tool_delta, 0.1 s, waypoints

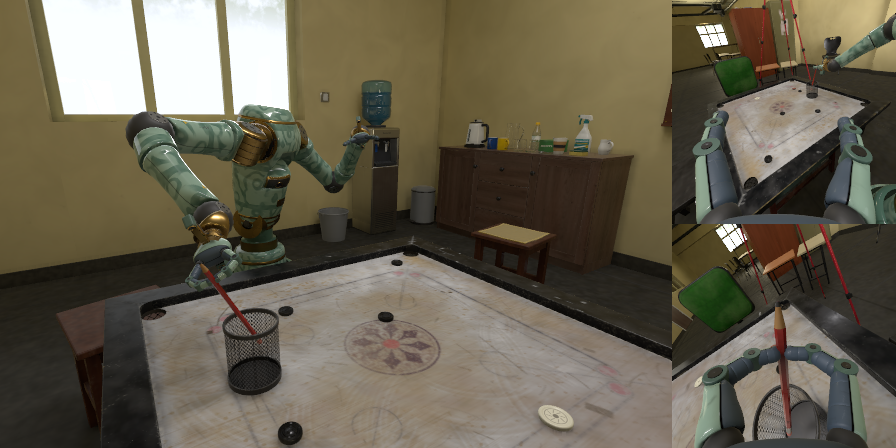R -165 207 452, 27 26 -93, -91 39 -15, 2, tips 0 -7 84, 0 5 85. L 75 60 1154, -5 7 -100, -98 19 6, 83, tips 0 50 96, 0 -49 97. Camera 1043, 0 27 96, 100 1 0

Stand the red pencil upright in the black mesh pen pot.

R452521514500493513498t500510493i500484486 L500500499
